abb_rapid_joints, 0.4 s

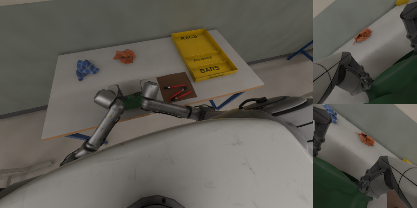R joints 16 20 -54 116 -12 -88 64, 518 -67 839, 9 3 -100, 99 -7 8, 0, tips 17 43 135, 27 53 136, 6 53 135, -11 47 60. L joints 11 20 -43 118 -7 -80 47, 534 104 838, 8 -4 -100, -99 7 -8, 0, tips 17 -41 135, 26 -52 135, 6 -51 134, -11 -47 60. Torso joints 785. Base. Camera 113 -19 1462, 41 -14 -90, -31 -95 0
T_ROB_R: MoveAbsJ [16.1,19.8,-53.7,116.3,-12.4,-88.4,64.5], vmax, fine, tool0;
T_ROB_R: g_MoveTo 0.0;
T_ROB_R: Set_thumb [17.3,43.3,134.6];
T_ROB_R: Set_index [26.5,53.4,135.5];
T_ROB_R: Set_middle [6.5,52.7,134.7];
T_ROB_R: Set_ring [-10.8,46.9,60.2];
T_ROB_L: MoveAbsJ [11.0,19.6,-42.9,117.5,-7.0,-80.2,47.4], vmax, fine, tool0;
T_ROB_L: g_MoveTo 0.0;
T_ROB_L: Set_thumb [17.0,-41.4,134.5];
T_ROB_L: Set_index [26.4,-52.1,135.1];
T_ROB_L: Set_middle [6.2,-50.9,133.9];
T_ROB_L: Set_ring [-10.9,-47.1,60.2];
Set_torso [784.8];
Set_base [0.0,0.0,0.0];

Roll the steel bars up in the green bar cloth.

T_ROB_R: MoveAbsJ [15.8,20.0,-53.9,116.7,-13.2,-88.2,64.6], vmax, fine, tool0;
T_ROB_R: Set_thumb [23.0,85.9,110.4];
T_ROB_R: Set_index [18.1,30.9,123.6];
T_ROB_R: Set_middle [4.4,33.9,122.2];
T_ROB_R: Set_ring [-10.8,46.3,60.2];
T_ROB_L: MoveAbsJ [10.7,19.7,-42.9,117.9,-7.3,-80.0,47.5], vmax, fine, tool0;
T_ROB_L: Set_thumb [23.0,-84.4,110.5];
T_ROB_L: Set_index [18.4,-30.9,124.3];
T_ROB_L: Set_middle [4.2,-33.8,122.3];
T_ROB_L: Set_ring [-10.8,-46.5,60.1];
